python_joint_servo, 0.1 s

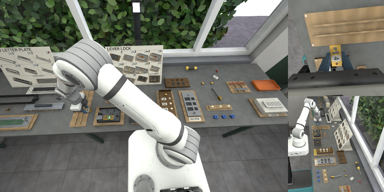R joints -61 44 95 0 40 -28, 342 507 78, 0 1 -100, 100 -2 0, 29. Torso joints 545. Base. Camera -7 145 742, 54 -4 -84, -7 -100 0
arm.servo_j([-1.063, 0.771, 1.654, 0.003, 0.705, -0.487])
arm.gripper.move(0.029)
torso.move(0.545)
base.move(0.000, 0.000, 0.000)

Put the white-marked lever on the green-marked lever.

arm.servo_j([-1.046, 0.685, 1.837, 0.002, 0.613, -0.505])
arm.gripper.move(0.000)
